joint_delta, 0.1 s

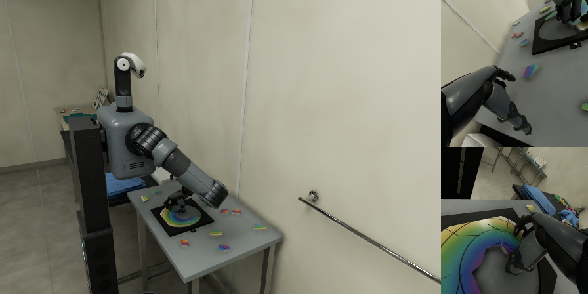R joints 39 40 -83 115 71 -48 -48, 282 39 15, -1 3 -100, -52 85 3, 24, tips 16 19 108, 26 74 110, 6 45 64, -14 43 57. L joints 23 88 -65 118 88 -18 -30, 424 298 48, 0 0 -100, -58 81 0, 71, tips 17 13 122, 29 -105 124, 6 -44 75, -13 -40 67. Torso joints 805. Base. Camera -241 -1179 854, 51 79 -34, 85 -53 4

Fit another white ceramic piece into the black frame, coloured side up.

R500499500499500500500502t500498500i500502500m500500500r500500501 L500500500500501500499499t500500500i500500500m500500500r500501499 B500500500
